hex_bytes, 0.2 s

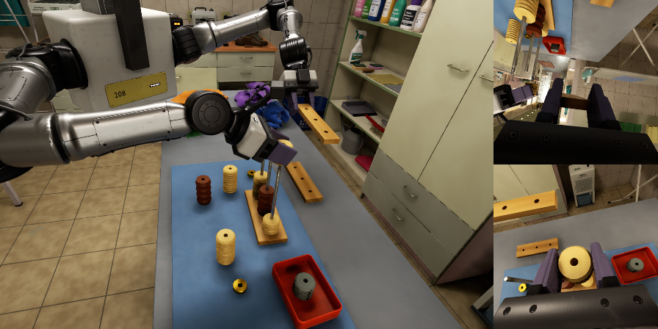R 88 286 459, 85 50 15, 18 0 -98, 41. L 168 295 690, 13 67 -73, 98 0 18, 35. Camera 553, 3 58 81, 100 -5 0

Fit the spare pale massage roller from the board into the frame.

7CC800826800800800ABE800800800800800800FF5
